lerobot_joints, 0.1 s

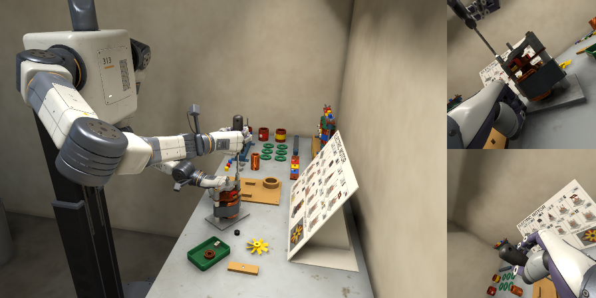R joints 72 39 -108 116 139 36 22, 492 61 313, 7 99 -10, 100 -7 -6, 25, tips 16 24 125, 25 64 126, 7 64 126, -10 43 56, -22 41 51. L joints -21 -4 -10 95 -12 2 4, 462 91 16, 63 -11 -77, -76 13 -64, 0, tips 21 -44 80, 17 -50 125, 6 -44 74, -10 -41 66, -22 -39 60. Torso joints 905. Base. Camera 668 -846 644, -22 89 -39, 97 24 -1
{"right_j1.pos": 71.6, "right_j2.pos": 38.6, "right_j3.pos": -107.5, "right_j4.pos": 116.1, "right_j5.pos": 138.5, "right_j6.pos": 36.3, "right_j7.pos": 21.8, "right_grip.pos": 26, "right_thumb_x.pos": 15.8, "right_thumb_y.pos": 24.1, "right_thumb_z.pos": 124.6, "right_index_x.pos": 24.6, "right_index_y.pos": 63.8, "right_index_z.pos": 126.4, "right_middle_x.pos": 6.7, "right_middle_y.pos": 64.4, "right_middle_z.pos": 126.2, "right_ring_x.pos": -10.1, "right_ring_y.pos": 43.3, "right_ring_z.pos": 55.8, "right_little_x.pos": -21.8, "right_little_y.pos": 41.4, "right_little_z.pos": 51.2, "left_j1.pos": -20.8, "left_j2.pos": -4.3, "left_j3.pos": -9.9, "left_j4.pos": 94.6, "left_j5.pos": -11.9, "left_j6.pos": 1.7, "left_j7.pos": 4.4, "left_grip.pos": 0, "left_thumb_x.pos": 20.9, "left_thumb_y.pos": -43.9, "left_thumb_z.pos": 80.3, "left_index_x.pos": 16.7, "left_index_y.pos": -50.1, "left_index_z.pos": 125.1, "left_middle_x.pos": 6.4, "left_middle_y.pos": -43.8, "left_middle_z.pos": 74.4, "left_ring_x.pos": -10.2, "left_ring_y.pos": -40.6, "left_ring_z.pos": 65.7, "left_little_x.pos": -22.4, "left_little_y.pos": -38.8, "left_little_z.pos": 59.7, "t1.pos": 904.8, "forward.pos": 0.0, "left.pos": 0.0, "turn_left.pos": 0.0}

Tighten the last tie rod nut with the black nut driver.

{"right_j1.pos": 70.8, "right_j2.pos": 36.4, "right_j3.pos": -108.3, "right_j4.pos": 117.9, "right_j5.pos": 143.7, "right_j6.pos": 45.8, "right_j7.pos": 17.4, "right_grip.pos": 10, "right_thumb_x.pos": 18.5, "right_thumb_y.pos": 68.8, "right_thumb_z.pos": 103.7, "right_index_x.pos": 20.0, "right_index_y.pos": 39.3, "right_index_z.pos": 116.2, "right_middle_x.pos": 4.6, "right_middle_y.pos": 39.0, "right_middle_z.pos": 112.8, "right_ring_x.pos": -10.2, "right_ring_y.pos": 43.6, "right_ring_z.pos": 55.5, "right_little_x.pos": -21.4, "right_little_y.pos": 41.4, "right_little_z.pos": 51.2, "left_j1.pos": -19.9, "left_j2.pos": -4.3, "left_j3.pos": -9.5, "left_j4.pos": 92.3, "left_j5.pos": -12.0, "left_j6.pos": 1.5, "left_j7.pos": 4.4, "left_grip.pos": 0, "left_thumb_x.pos": 21.0, "left_thumb_y.pos": -44.0, "left_thumb_z.pos": 80.1, "left_index_x.pos": 15.5, "left_index_y.pos": -46.2, "left_index_z.pos": 122.5, "left_middle_x.pos": 6.5, "left_middle_y.pos": -43.8, "left_middle_z.pos": 74.3, "left_ring_x.pos": -10.2, "left_ring_y.pos": -40.6, "left_ring_z.pos": 65.6, "left_little_x.pos": -22.4, "left_little_y.pos": -38.5, "left_little_z.pos": 59.2, "t1.pos": 903.6, "forward.pos": 0.0, "left.pos": 0.0, "turn_left.pos": 0.0}
